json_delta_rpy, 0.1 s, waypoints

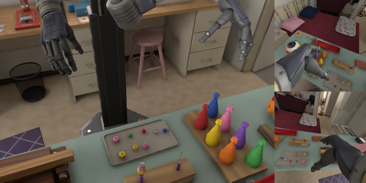R 389 -155 329, 21 36 -91, 96 -25 12, 96, tips 15 -12 123, 21 106 124, 4 106 125, -13 107 122, -28 104 102. L 488 247 364, 31 -52 -80, -66 -72 21, 96, tips 15 12 123, 21 -106 124, 4 -103 125, -13 -106 122, -28 -104 102. Base. Camera 984 -130 684, -74 20 -64, 25 97 0

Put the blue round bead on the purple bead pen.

{"right": {"position": {"x": -0.6, "y": 0.0, "z": 0.2}, "rotation": {"roll": 0.0, "pitch": -0.1, "yaw": 0.0}}, "left": {"position": {"x": -0.7, "y": 0.1, "z": 0.3}, "rotation": {"roll": 0.0, "pitch": -0.1, "yaw": 0.0}, "grip": 0.78, "index": {"index_x": -5.0, "index_y": 0.0, "index_z": 0.0}, "middle": {"middle_x": 1.0, "middle_y": 55.0, "middle_z": -32.0}, "ring": {"ring_x": 1.0, "ring_y": 59.0, "ring_z": -22.0}, "little": {"little_x": 5.0, "little_y": 46.0, "little_z": 2.0}}, "base": {"forward": -0.8, "left": 0.0, "turn_left": 0.0}}
